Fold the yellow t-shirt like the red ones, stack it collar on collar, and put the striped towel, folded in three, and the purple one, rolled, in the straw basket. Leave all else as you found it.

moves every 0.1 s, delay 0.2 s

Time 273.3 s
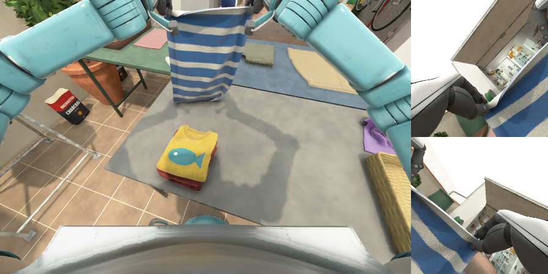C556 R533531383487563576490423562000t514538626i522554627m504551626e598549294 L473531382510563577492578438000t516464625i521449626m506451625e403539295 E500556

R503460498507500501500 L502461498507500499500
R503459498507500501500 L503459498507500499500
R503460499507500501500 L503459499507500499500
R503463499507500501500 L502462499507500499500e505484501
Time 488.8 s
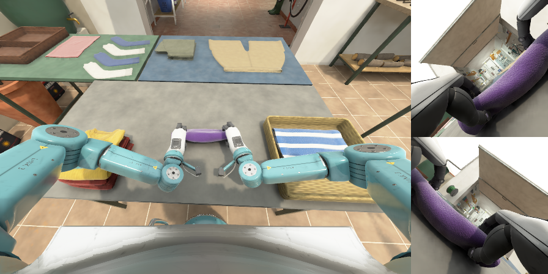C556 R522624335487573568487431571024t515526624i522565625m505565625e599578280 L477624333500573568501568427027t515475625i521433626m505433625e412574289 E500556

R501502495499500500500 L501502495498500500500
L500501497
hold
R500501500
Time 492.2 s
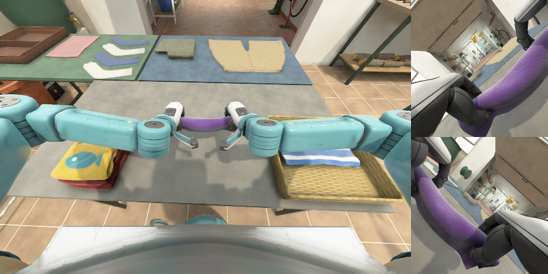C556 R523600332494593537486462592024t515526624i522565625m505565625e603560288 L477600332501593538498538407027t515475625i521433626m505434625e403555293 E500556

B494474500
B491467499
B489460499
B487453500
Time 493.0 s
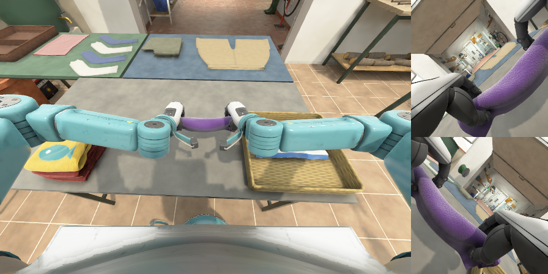C556 R523600332495593537486462592024t515526624i522565625m505565625e600560289 L477600332501593538498538407027t515475625i521433626m505434625e400555294 E500556

B483435499
B483434499
B483435499
B483437499
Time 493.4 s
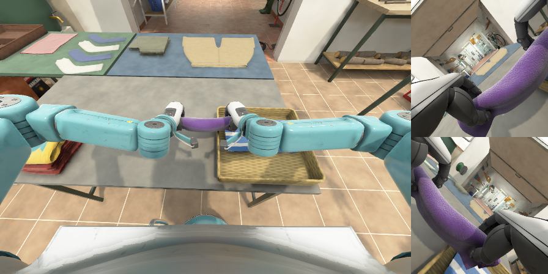C556 R523600332494593537486462591024t515526624i522565625m505565625e599560289 L477600332501593538498538407027t515475625i521433626m505434625e399555294 E500556

B484440499
B485444500
L500500500499500500500 B487450500
B488456499
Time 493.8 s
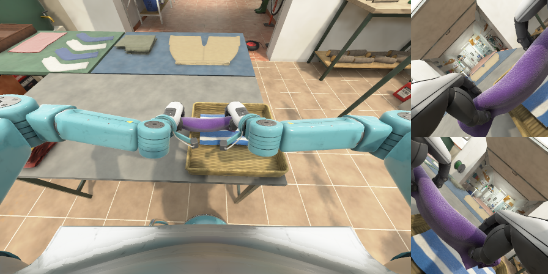C556 R523600332494593537486462591024t515526624i522565625m505565625e599560289 L477600332501593538498538407027t515475625i521433626m505434625e400555294 E500556

B490462499
B492469500
L499500501 B494477500
B496486500
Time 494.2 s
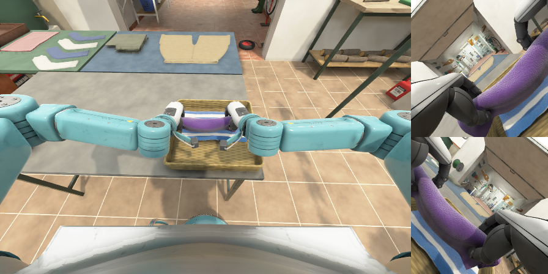C556 R523600332494593537486462591024t515526624i522565625m505565625e601560288 L477600332501593537498537407027t515475625i521433626m505434625e401555294 E500556

B498494500
hold
hold
hold
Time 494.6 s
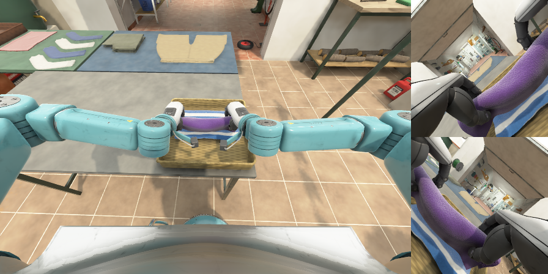C556 R523600332494593537486462591024t515526624i522565625m505565625e603560288 L477600332501593537498537407027t515475625i521433626m505434625e403555293 E500556

hold
R501502497 L501502497
R501504494 L501504494
R502506491 L502506493
R502506491499501500500 L502507492500501500500
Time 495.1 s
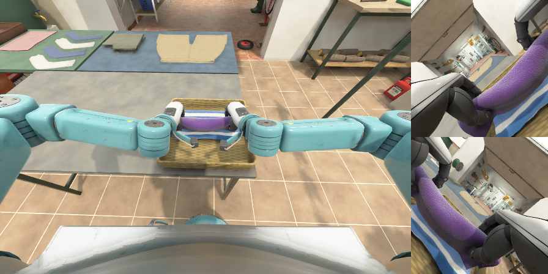C556 R523600332494593537486462591024t515526624i522565625m505565625e603560287 L477600332501593537498537407027t515475625i521433626m505434625e403555293 E500556

R502508491 L502508492
R501509491 L501509492
R502510491500501500500 L502510492500501500500
R502511491 L502511492
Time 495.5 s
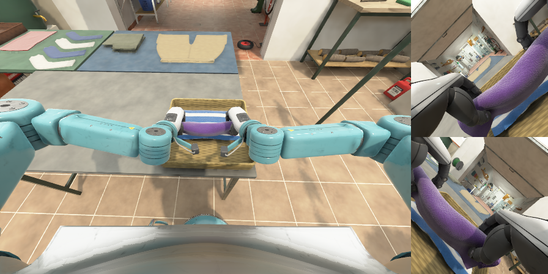C556 R524603328495593537487463592024t515526624i522565625m505565625e603563286 L478603329501593537497537407027t515475625i521433626m505434625e404557293 E500556

R501512492 L501512494
R501512494 L501512495
R501512496 L501512496e502504500
R501511497 L500511497
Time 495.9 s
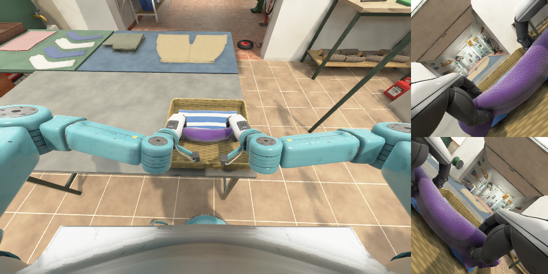C556 R524607325495593537487463592024t515526624i522565625m505565625e603566285 L479607326502593537497537407027t515475625i521433626m505434625e404561292 E500556

R500510498e499503499 L500510498
R500508499e499502500 L500509498
R500505500e499501500 L500505499
Re499500500
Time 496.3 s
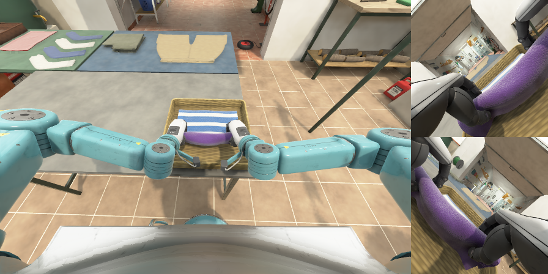C556 R525612323495593537488463592024t515526624i522565625m505565625e603568283 L479612324502593537497537407027t515475625i521433626m505434625e405563291 E500556

hold
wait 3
R499499500
hold
hold
